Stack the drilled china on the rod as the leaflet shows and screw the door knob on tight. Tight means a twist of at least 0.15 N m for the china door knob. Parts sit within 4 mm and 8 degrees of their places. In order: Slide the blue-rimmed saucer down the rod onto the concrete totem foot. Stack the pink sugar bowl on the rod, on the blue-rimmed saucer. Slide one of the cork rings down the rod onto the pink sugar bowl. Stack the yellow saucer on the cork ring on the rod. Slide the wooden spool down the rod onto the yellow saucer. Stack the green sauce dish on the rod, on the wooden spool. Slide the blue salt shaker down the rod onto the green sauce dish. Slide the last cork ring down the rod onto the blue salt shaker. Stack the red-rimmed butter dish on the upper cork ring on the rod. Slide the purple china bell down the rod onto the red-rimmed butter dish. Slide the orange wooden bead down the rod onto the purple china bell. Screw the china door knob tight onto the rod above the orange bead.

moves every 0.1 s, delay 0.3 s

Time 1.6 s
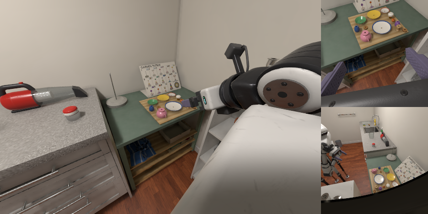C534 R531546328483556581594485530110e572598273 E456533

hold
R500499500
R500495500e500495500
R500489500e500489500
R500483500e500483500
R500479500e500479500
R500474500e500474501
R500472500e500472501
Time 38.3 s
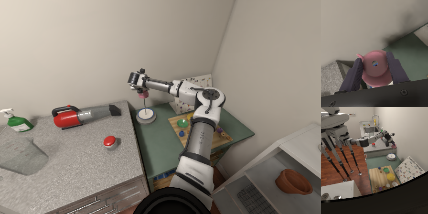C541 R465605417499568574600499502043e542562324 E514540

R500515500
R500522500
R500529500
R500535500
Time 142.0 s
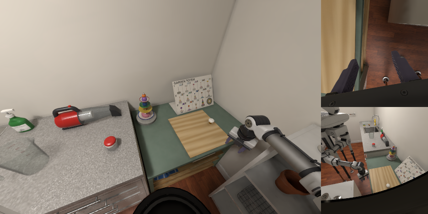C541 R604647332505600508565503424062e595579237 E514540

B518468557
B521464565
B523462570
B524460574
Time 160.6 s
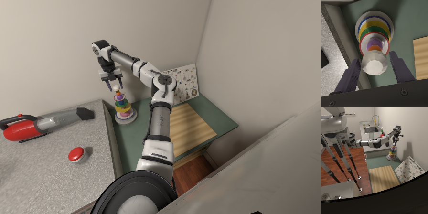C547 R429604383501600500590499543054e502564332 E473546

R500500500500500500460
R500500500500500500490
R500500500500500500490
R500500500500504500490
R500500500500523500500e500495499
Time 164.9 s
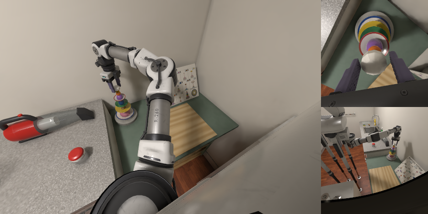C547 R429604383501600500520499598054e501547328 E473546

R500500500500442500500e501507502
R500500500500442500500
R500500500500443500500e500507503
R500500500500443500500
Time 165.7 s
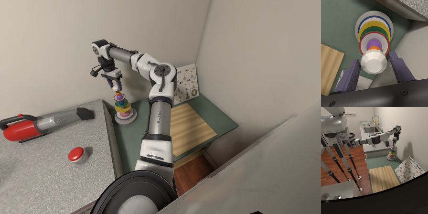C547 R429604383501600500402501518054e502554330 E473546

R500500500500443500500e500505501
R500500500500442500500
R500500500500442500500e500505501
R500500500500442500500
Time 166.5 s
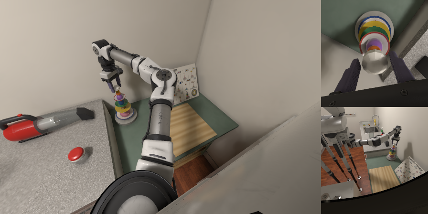C547 R429604383501600500490500401054e502559331 E473546

R500500500501442500500e502503500
R500500500500443500500
R500499500500443500500e499503501
R500500500500442500500
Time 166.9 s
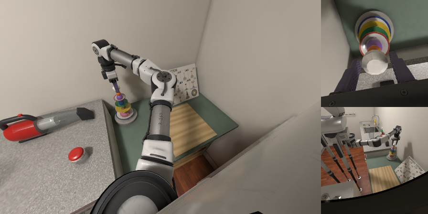C547 R429604383501600500558499418054e502561332 E473546

R500501500500442500500e501502500
R500501500500442500500
R500500500500443500500e501503500
R500500500500446500500
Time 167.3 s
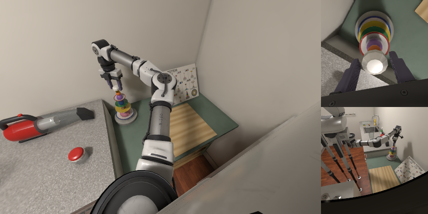C547 R429604383501600500600499497054e502563332 E473546

R500500500500465500500
R500500500
hold
R500500500500500500460
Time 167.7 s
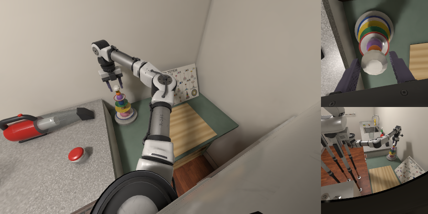C547 R429604383501600501573498568054e502564332 E473546

R500500500500500500460
R500500500500500500460
hold
R500500500500500500460
R500500500500500500490
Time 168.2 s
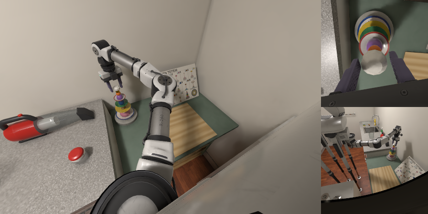C547 R429604383501600501570499572054e502564332 E473546

R500500500500504500490e501497499
R500500500500523500490e500494499
R500500500500544500500
R500500500500555500500
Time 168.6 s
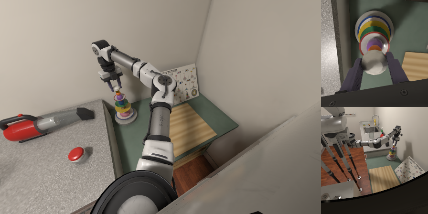C547 R429604383501600501570499571042e502564332 E473546

R500500500500557500500e501497499
R500500500500558500500
R500500500500558500500e501496499
R500500500500557500500
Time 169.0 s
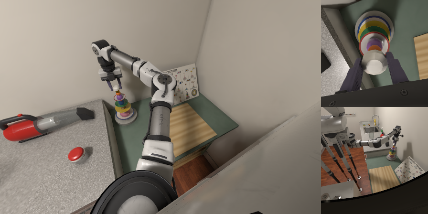C547 R429604383501600500598499518042e502563332 E473546

R500500500500557500500e500494499
R500500500500558500500
R500500500500558500500e500494499
R500499501500558500500
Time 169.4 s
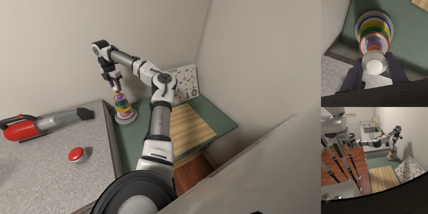C547 R429604383501600500586499449042e502562332 E473546

R500499501500558500500e499494499
R500499501500558500500
R500499501500557500500e499494499
R500499501500557500500
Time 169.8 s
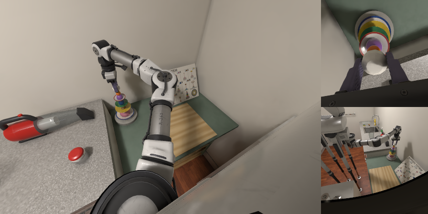C547 R429604383501600500510500401042e502559331 E473546

R500499501500558500500e499491498
R500499501500558500500
R500499501500558500500
R500499501500558500500e498493499
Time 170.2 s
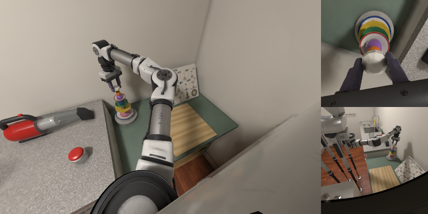C547 R429604383501600500435501424042e503557331 E473546

R500499501500558500500
R500499501500558500500e497491498
R500499501500558500500
R500499501500558500500e497491498
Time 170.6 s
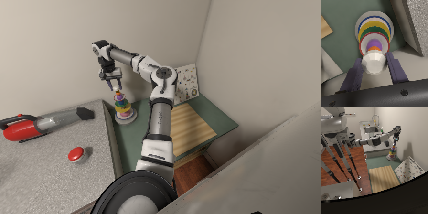C547 R429604383501600501400501497042e502555330 E473546

R500499501500558500500
R500499501500558500500e497490497
R500499501500557500500
R500499501500557500500e497490497
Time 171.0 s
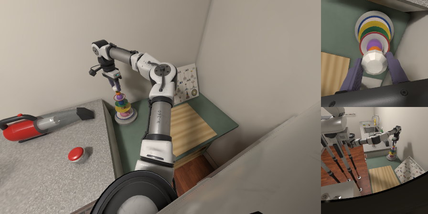C547 R429604383501600501430500571042e502551329 E473546

R500499501500554500500
R500499501500535500500
R500499501500514500500
hold
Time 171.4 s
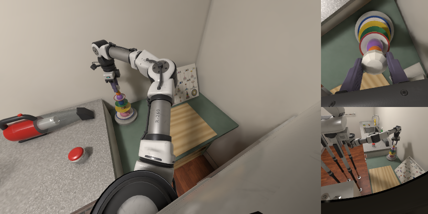C547 R429604383501600501504499600042e501548328 E473546

hold
R500499501500500500512
hold
hold
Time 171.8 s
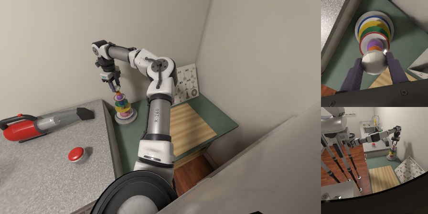C547 R429604383501600501525499597042e501548328 E473546

hold
R500499500
hold
R500500499500496500500
R500500500500477500500e500502501
R500500500500456500500
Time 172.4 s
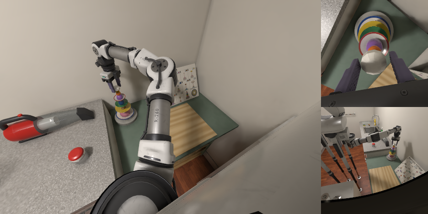C547 R429604383501600501525499597054e501547328 E473546

R500500500500445500500e501508503
R500500500500442500500
R500500500500442500500e500507503
R500501500500442500500
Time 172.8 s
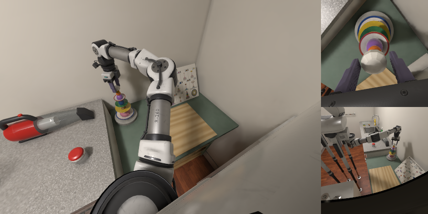C547 R429604383501600501495499600054e501549328 E473546

R500500500500443500500e500505502
R500500500500443500500
R500500500500442500500
R500500500500442500500e500507502
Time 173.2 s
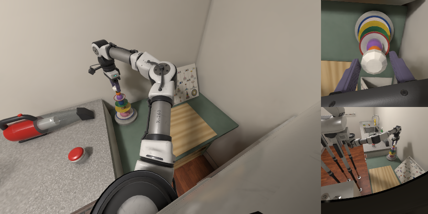C547 R429604383501600500423500564054e502552329 E473546

R500500500500442500500
R501500500500443499500e500504501
R500501500500443500500
R499500500500442500500e500505501
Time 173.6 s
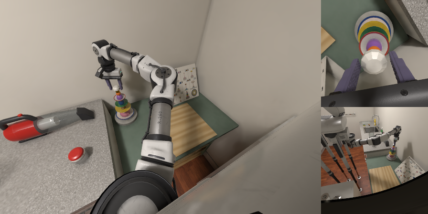C547 R429604383500600500401501487054e502555330 E473546

R500500500500442500500
R500499500500442500500e499504501
R500500500500443500500
R500501500500443500500e499503501
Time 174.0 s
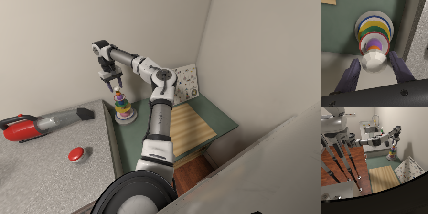C547 R429604383501600500442501419054e502558331 E473546

R500500500500442500500
R500500500500442500500e501504500
R500500500500442500500
R500500500500442500500e501504500
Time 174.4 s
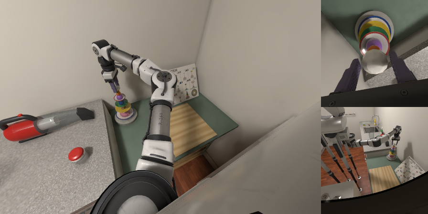C547 R429604383501600500530500405054e502560332 E473546

R500500500500443500500
R500500500500443500500e500501500
R500500500500442500500
R500500500500442501500e502502500
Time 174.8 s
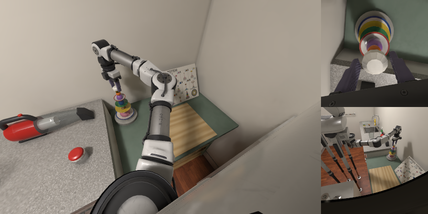C547 R429604383501600500591499458054e502562332 E473546

R500501500500442501500
R500500500500446500500
R500500500500465500500e500502500
hold
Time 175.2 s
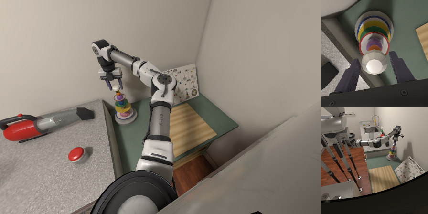C547 R429604383501600500596499528054e502563332 E473546

hold
R500500500500500500460
R500500500500500500460
R500500500500500500460
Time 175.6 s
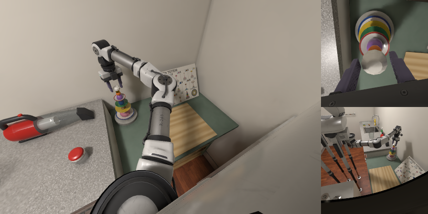C547 R429604383501600500570499572054e502564332 E473546

R500500500500500500460
R500500500500500500490
R500500500500501500490
R500500500500504500490
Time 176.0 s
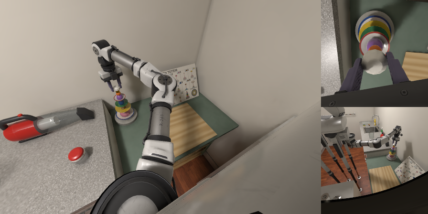C547 R429604383501600500570499572042e502564332 E473546

R500500500500523500500
R500500501500544500500e499496500
R500500501500556499500
R500500500500558499500e499494499
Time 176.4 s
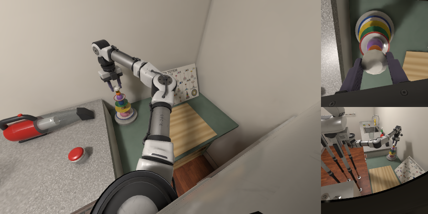C547 R429604383501600500578499562042e502564332 E473546

R500500500500559499500
R500500500500559499500e499494499
R500500500500559499500
R500500501500558499500
